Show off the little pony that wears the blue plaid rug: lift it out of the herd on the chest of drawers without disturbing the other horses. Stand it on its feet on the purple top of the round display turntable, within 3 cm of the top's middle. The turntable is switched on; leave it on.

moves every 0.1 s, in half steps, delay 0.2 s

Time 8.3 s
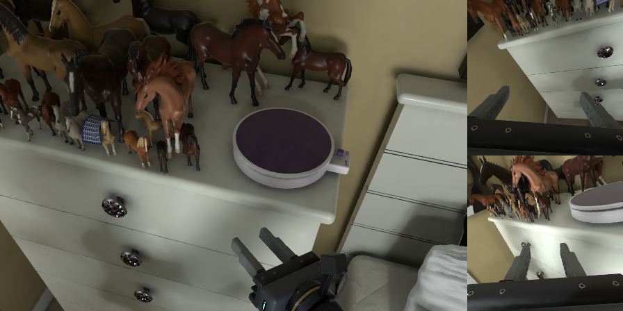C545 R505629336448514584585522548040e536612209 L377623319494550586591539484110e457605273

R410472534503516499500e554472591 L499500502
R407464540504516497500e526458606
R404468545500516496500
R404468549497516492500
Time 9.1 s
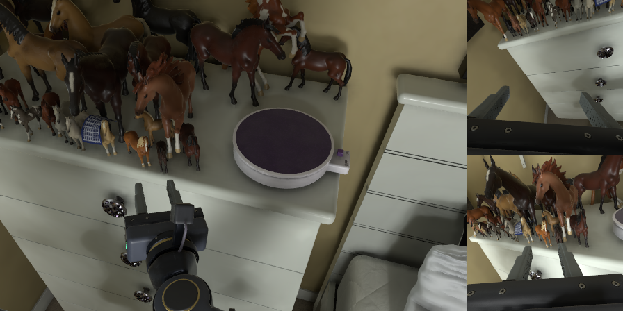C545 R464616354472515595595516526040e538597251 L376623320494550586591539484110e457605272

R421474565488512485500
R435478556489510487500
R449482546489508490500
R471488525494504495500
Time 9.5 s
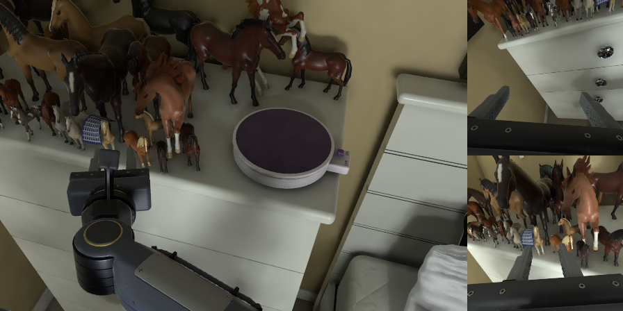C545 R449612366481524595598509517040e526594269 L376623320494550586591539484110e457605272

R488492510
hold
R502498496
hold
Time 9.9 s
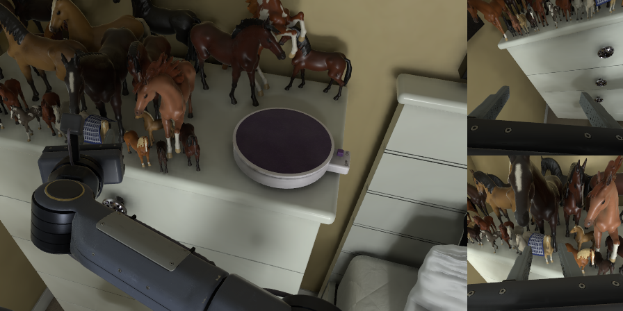C545 R441609372486530594599504513040e518595278 L376623320494550586591539484110e457605273

hold
hold
hold
hold
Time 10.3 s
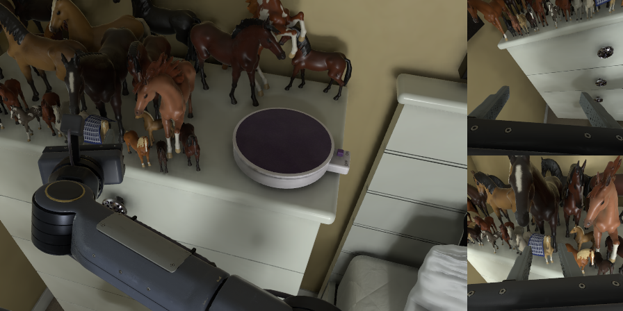C545 R441609372486529595599505513040e518595278 L376623320494550586591539484110e457605272

hold
hold
hold
hold
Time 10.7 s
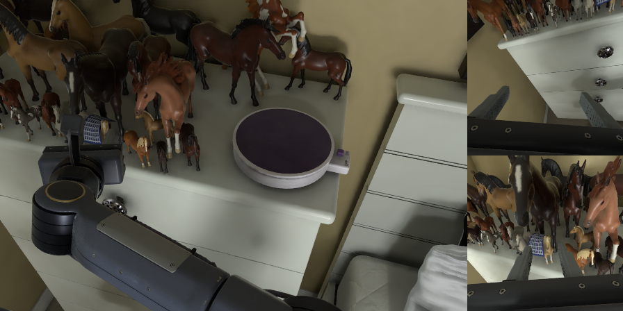C545 R441609372486529595599505513040e518595278 L376623320494550586591539484110e457605272

hold
hold
hold
hold
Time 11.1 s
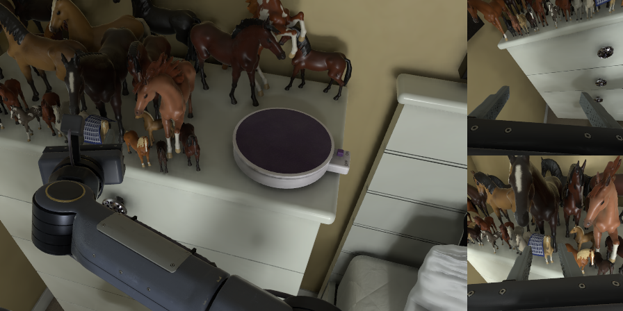C545 R441609372486529595599505513040e518595278 L376623320494550586591539484110e457605272

hold
hold
hold
hold
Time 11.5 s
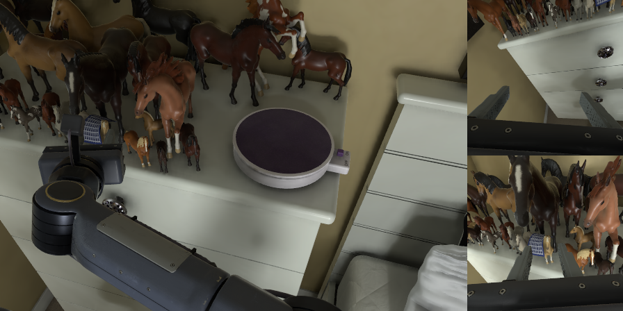C545 R441609372486529595599505513040e518595278 L376623320494550586591539484110e457605272

hold
hold
hold
hold
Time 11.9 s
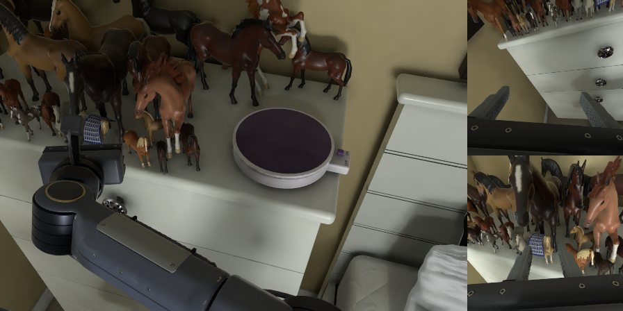C545 R441609372486529595599505513040e518595278 L376623320494550586591539484110e457605272

hold
hold
hold
hold
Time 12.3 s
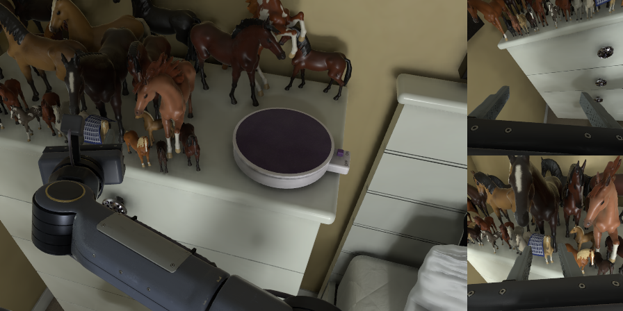C545 R441609372486529595599505513040e518595278 L376623320494550586591539484110e457605272

hold
hold
hold
hold
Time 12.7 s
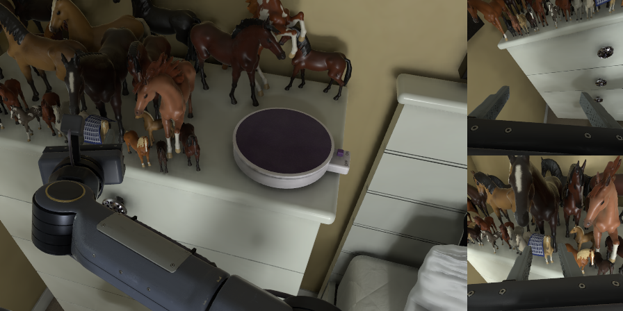C545 R441609372486529595599505513040e518595278 L376623320494550586591539484110e457605272

hold
hold
hold
hold
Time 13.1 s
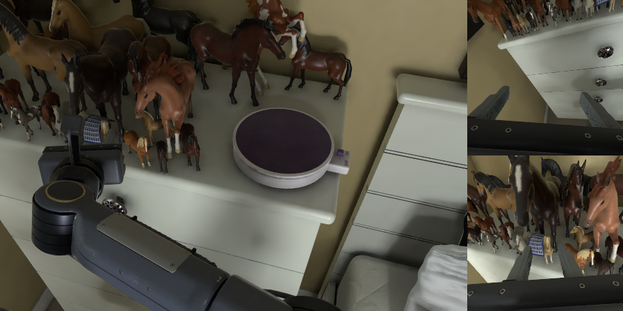C545 R441609372486529595599505513040e518595278 L376623320494550586591539484110e457605272

hold
hold
hold
hold
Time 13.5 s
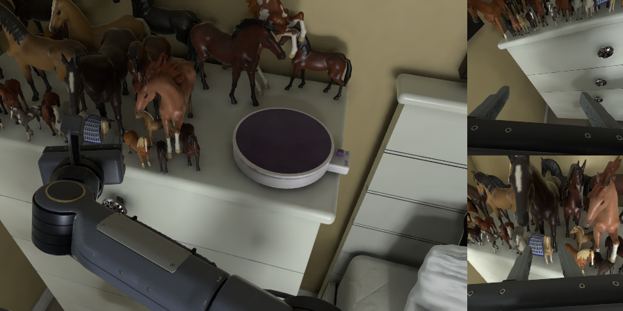C545 R441609372486529595599505513040e518595278 L376623320494550586591539484110e457605272

hold
hold
hold
hold
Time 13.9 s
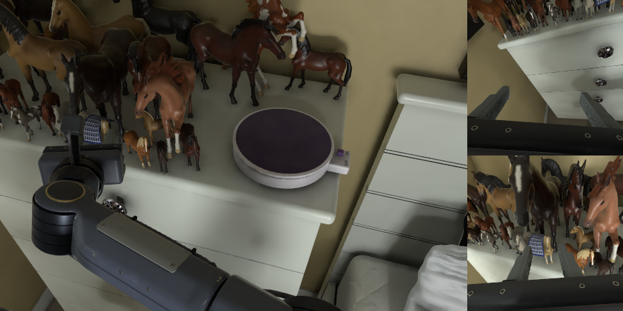C545 R441609372486529595599505513040e518595278 L376623320494550586591539484110e457605272

hold
hold
hold
R501506512500502500488
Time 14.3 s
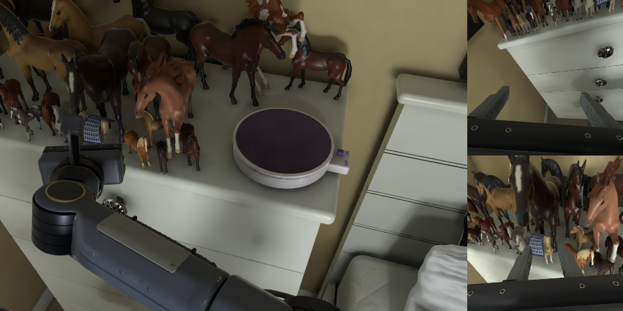C545 R441609372486529595599505513040e518595278 L376623320494550586591539484110e457605272

R501512523
R500518534500504500500
R499516536503504499500
R498516539
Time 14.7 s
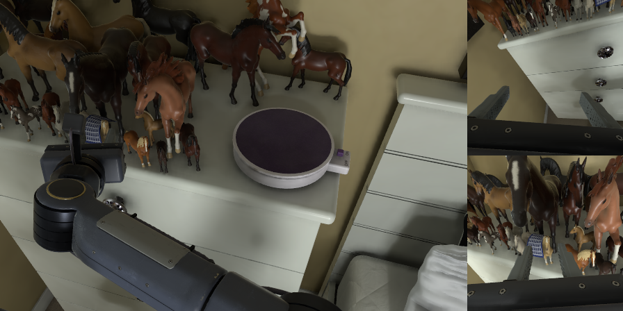C545 R442611375487529595599505512028e516596281 L376623320494550586591539484110e457605272

R498514538500502500500
R499510531
R500506522
R499502511
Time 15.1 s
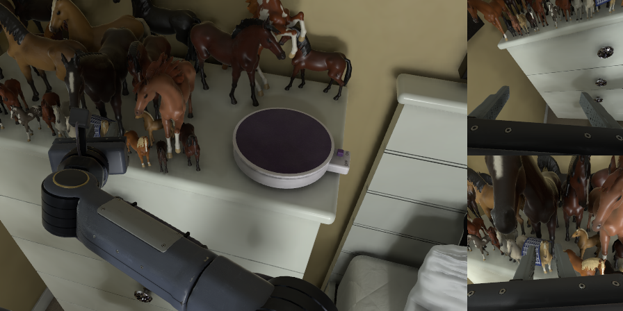C545 R441614384489529595599504510028e513597286 L376623320494550586591539484110e457605272

R499500502
hold
R501498498500500500479
hold
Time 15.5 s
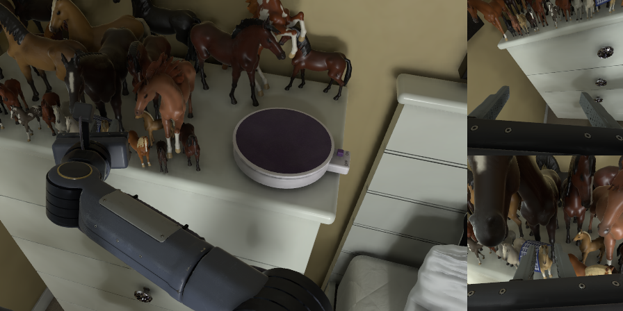C545 R441615386489529595599504510028e512598287 L376623320494550586591539484110e457605272

hold
hold
hold
hold
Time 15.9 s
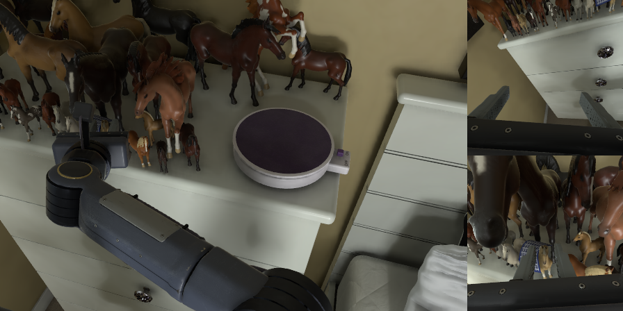C545 R441615386489529595599504510017e512598287 L376623320494550586591539484110e457605272

hold
R502494492
R504490488
R503486486
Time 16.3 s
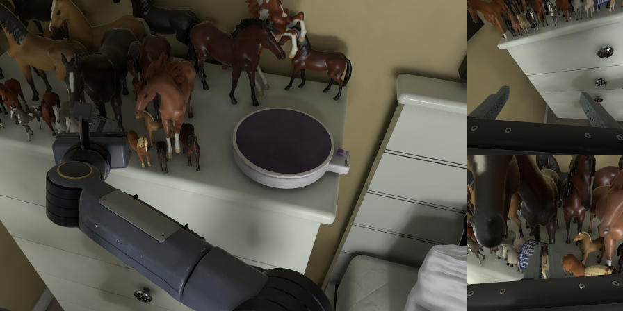C545 R441615386489529595599504510009e512598287 L376623320494550586591539484110e457605272

R502488488
R502492492
hold
hold
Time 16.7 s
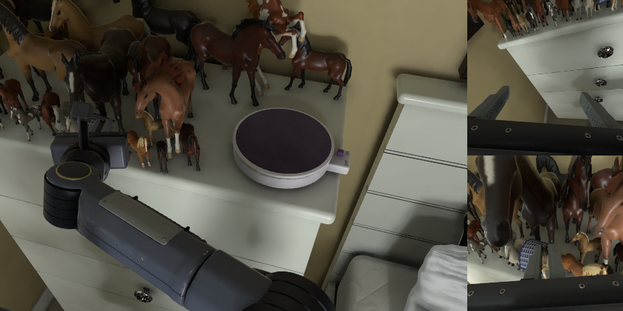C545 R441613384489529595599504510009e513597285 L376623320494550586591539484110e457605272

R501498498
hold
hold
R502498496
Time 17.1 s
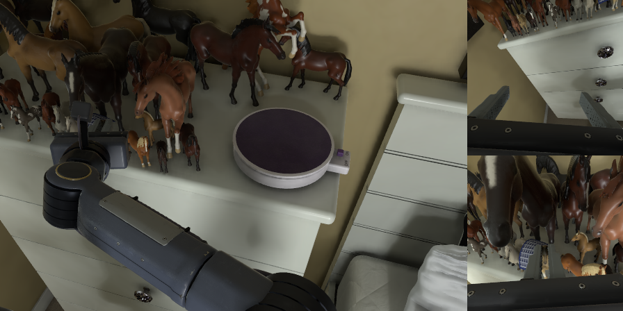C545 R441613384489529595599504510009e513597285 L376623320494550586591539484110e457605272

R500496496
hold
hold
R501500498
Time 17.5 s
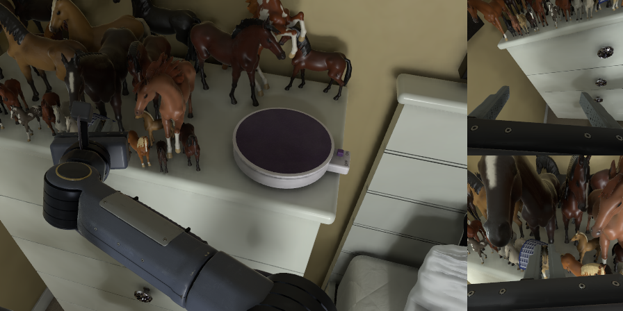C545 R441613384489529595599504510009e513597285 L376623320494550586591539484110e457605272

hold
hold
hold
hold
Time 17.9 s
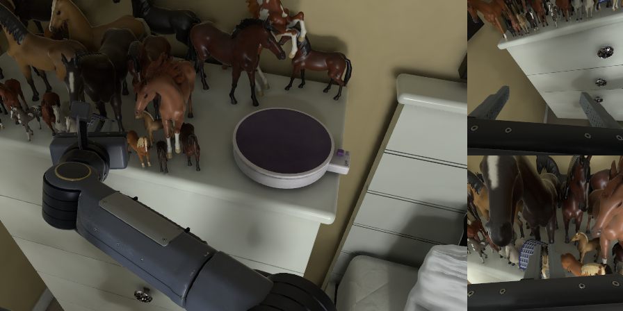C545 R441613383489529595599504510009e513597285 L376623320494550586591539484110e457605272

hold
hold
hold
hold
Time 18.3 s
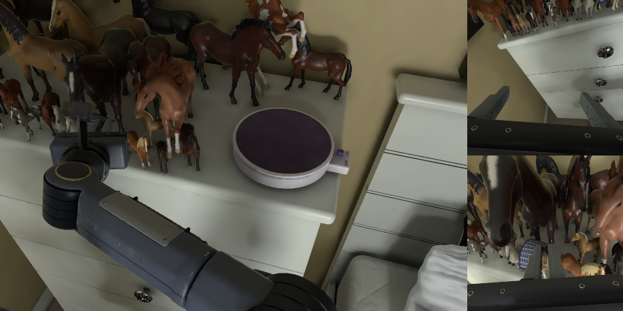C545 R442613384489529595599504510009e513597285 L376623320494550586591539484110e457605272

hold
hold
hold
hold
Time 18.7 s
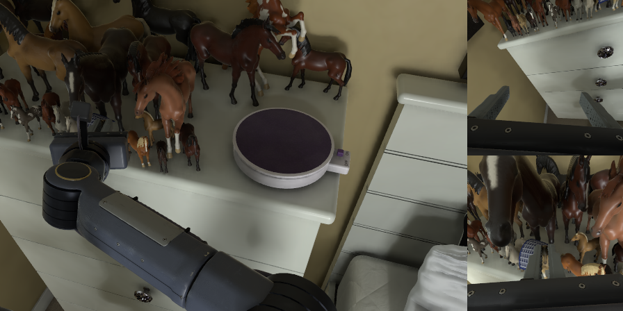C545 R441613384489529595599504510009e513597285 L376623320494550586591539484110e457605272

hold
hold
hold
hold
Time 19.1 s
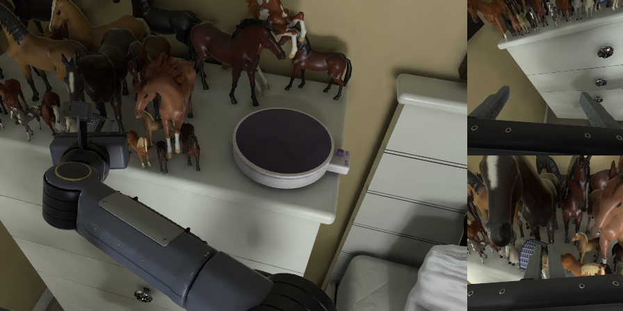C545 R441613384489529595599504510009e513597285 L376623320494550586591539484110e457605272

hold
hold
hold
hold
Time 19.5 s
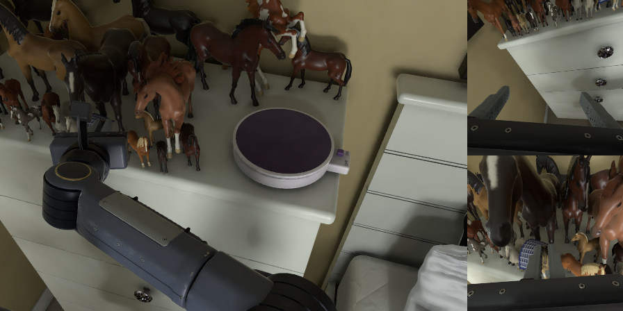C545 R441613384489529595599504510009e513597285 L376623320494550586591539484110e457605272

hold
hold
hold
hold
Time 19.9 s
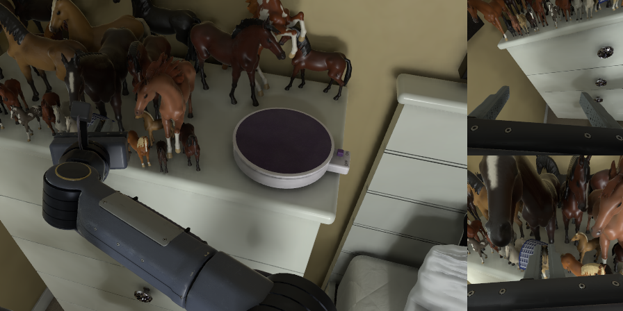C545 R441613384489529595599504510009e513597285 L376623320494550586591539484110e457605272

hold
hold
hold
hold
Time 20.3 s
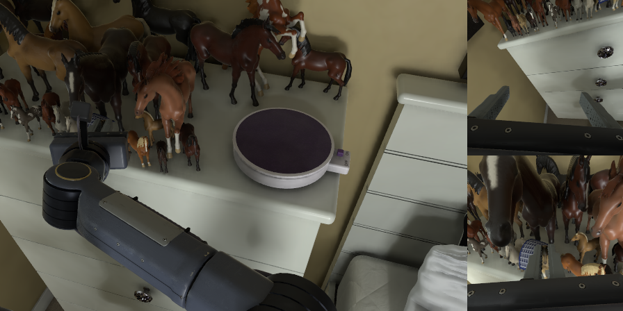C545 R441613384489529595599504510009e513597285 L376623320494550586591539484110e457605272

hold
hold
hold
hold
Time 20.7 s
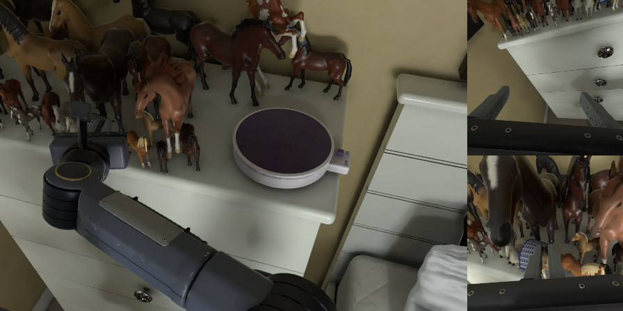C545 R441613384489529595599504510009e513597285 L376623320494550586591539484110e457605272

hold
hold
hold
hold
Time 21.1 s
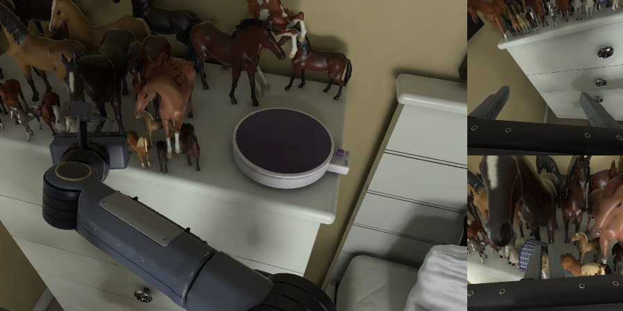C545 R441613384489529595599504510009e513597285 L376623320494550586591539484110e457605272

hold
hold
hold
hold
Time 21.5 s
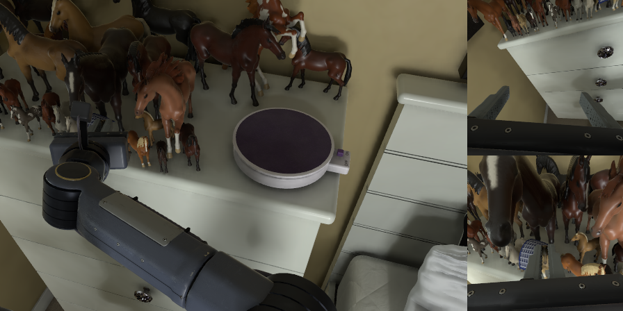C545 R441613384489529595599504510009e513597285 L376623320494550586591539484110e457605272

hold
hold
R501498494
R502496488
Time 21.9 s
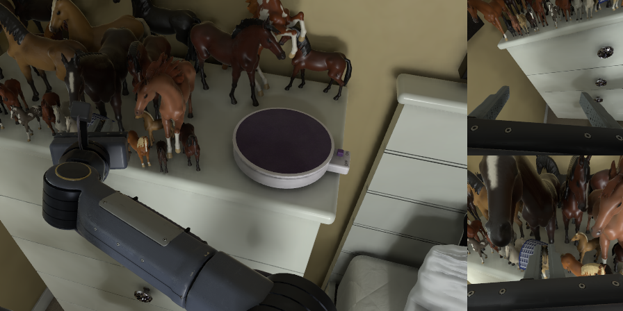C545 R441613384489529595599504510009e513597285 L376623320494550586591539484110e457605272

R501496480
R501496476
R501496471
R503494468
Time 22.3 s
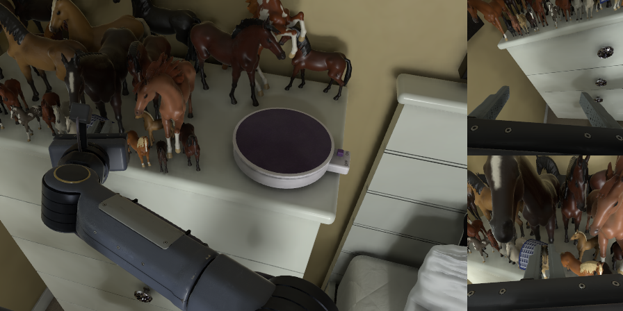C545 R442612382489529595599504510009e514597284 L376623320494550586591539484110e457605272

R502494465
R502494465
R502494465
R501494467
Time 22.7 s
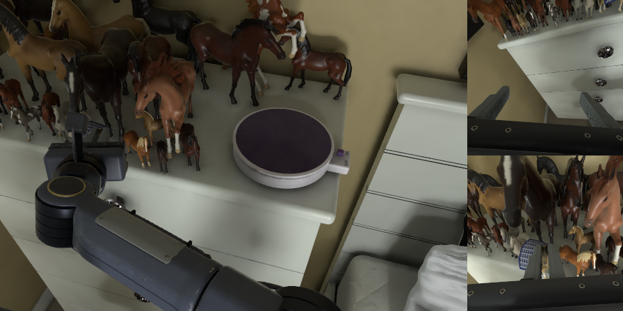C545 R442611375489529595599504510009e516595279 L376623320494550586591539484110e457605272

R502494465
R501496467
R501494467
R501494469
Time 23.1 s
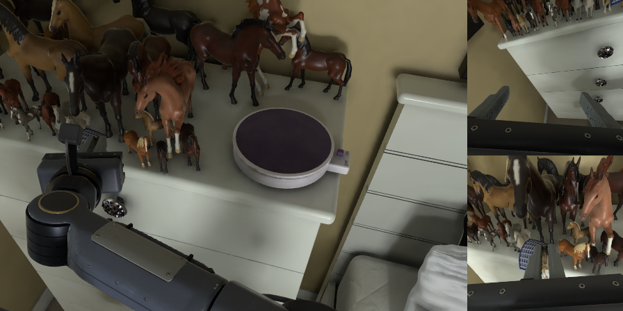C545 R442611369489529595599504510009e518595277 L376623320494550586591539484110e457605272

R500496473
R501496480
R502496488
hold
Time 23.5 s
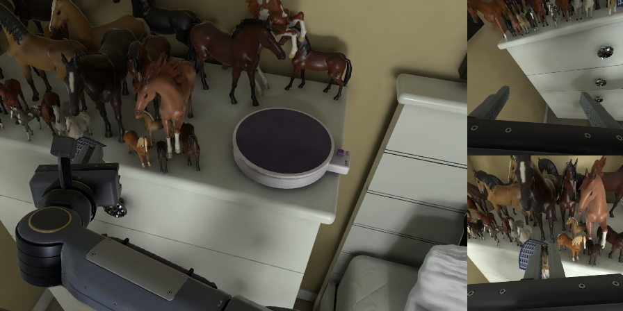C545 R442610363489529595599504510009e519594273 L376623320494550586591539484110e457605272

hold
hold
hold
hold
